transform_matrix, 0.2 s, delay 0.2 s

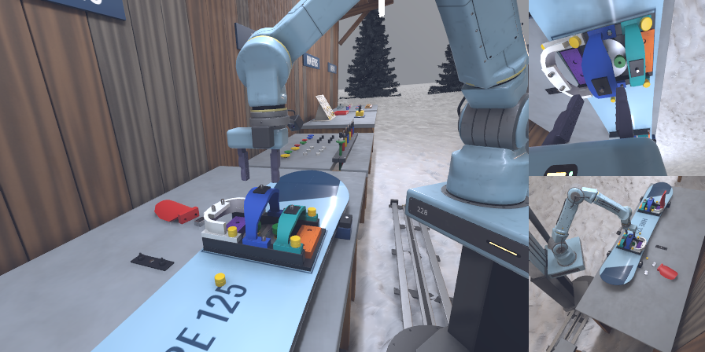R 580 -18 181, 1 0 -100, -78 63 -1, 50. Base. Camera 715 425 325, -25 -92 -30, -96 28 -7
matrix: -0.630 -0.777 0.009 0.580 -0.777 0.630 0.003 -0.018 -0.007 -0.005 -1.000 0.181; gripper: 0.050
base: 0.000 0.000 0.000

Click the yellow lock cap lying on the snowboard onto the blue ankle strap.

matrix: -0.615 -0.788 0.010 0.582 -0.788 0.615 0.000 -0.016 -0.006 -0.009 -1.000 0.187
